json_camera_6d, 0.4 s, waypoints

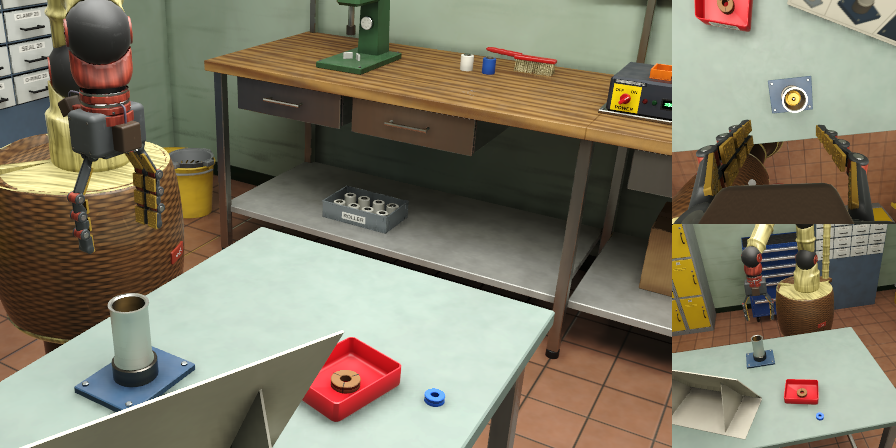R -308 8 1101, -2 91 41, -57 33 -76, 100. Camera 704, 2 -91 -42
{"arm": {"position": [-0.308, 0.008, 1.101], "rotation": [0.823, 0.251, -0.509, -0.568, 0.328, -0.755], "gripper": 0.100}}

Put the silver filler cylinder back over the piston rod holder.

{"done": true}
